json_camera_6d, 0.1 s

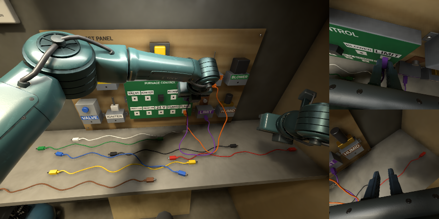R 347 64 449, 25 18 95, 93 22 -29, 20. L 95 -49 553, -6 23 97, 100 -4 7, 12. Base. Head 0 35. Camera 479, 0 -81 -58
{"right": {"position": [0.347, 0.064, 0.449], "rotation": [0.260, -0.958, 0.117, 0.932, 0.218, -0.291], "gripper": 0.020}, "left": {"position": [0.095, -0.049, 0.553], "rotation": [-0.056, -0.972, 0.228, 0.996, -0.040, 0.075], "gripper": 0.012}, "base": [0.000, 0.000, 0.000], "head": [0.000, 0.619]}

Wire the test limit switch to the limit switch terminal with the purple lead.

{"right": {"position": [0.347, 0.064, 0.449], "rotation": [0.260, -0.959, 0.116, 0.932, 0.218, -0.291], "gripper": 0.020}, "left": {"position": [0.095, -0.048, 0.551], "rotation": [-0.056, -0.972, 0.228, 0.996, -0.040, 0.075], "gripper": 0.022}, "base": [0.000, 0.000, 0.000], "head": [0.000, 0.619]}
